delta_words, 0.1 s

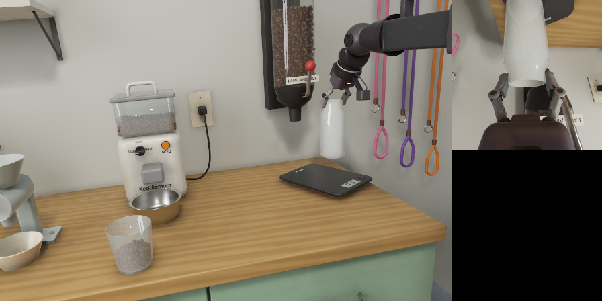R 288 147 927, -17 83 53, -95 -1 -30, 51. Camera 378, -2 27 96, 100 8 0

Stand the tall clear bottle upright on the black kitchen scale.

R down 11 tipaway 0 close 6
